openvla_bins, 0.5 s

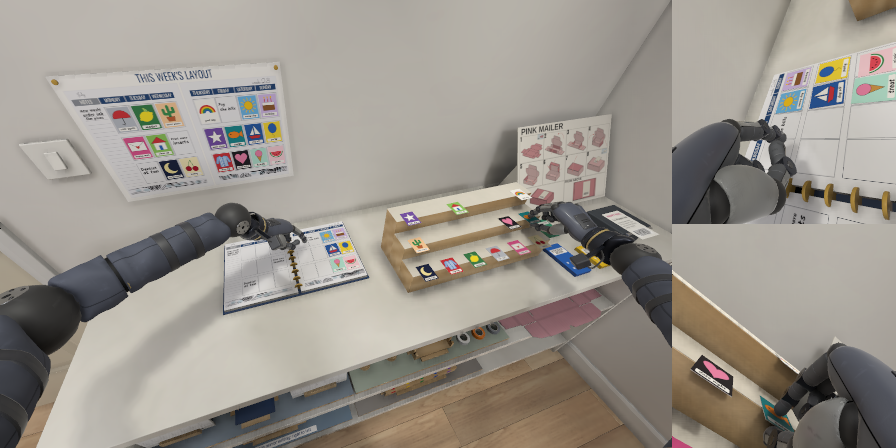R 557 -11 740, -15 6 99, -20 -98 3, 3, tips 15 34 125, 15 61 125, 7 44 74, -10 40 66, -21 39 59. L -141 79 744, 2 72 69, -58 57 -58, 0, tips 33 -78 94, 29 -110 122, 6 -41 64, -10 -37 59, -22 -38 54. Base. Head -9 42. Camera 605, 0 -74 -67

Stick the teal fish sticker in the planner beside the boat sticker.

129 129 124 128 128 128 0 128 132 127 128 127 128 128 128 128 128 128 128 128 128 128 128 128 128 128 128 128 0 128 128 128 128 128 128 128 128 128 128 128 128 128 128 128 128 128 128 128 128
